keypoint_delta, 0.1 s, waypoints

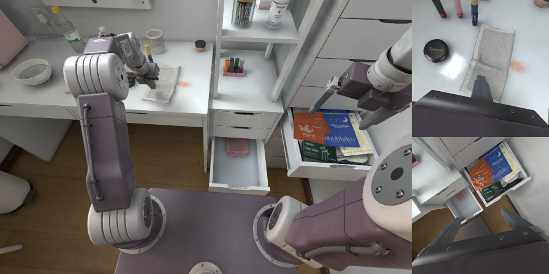R 337 371 290, 7 98 16, 91 0 -41, 110. L -234 572 617, 2 93 36, 100 0 -8, 0. Camera 1375, 0 85 52, 100 0 0

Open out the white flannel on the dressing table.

R500500501499501498500499500 L502520485499503491499503491
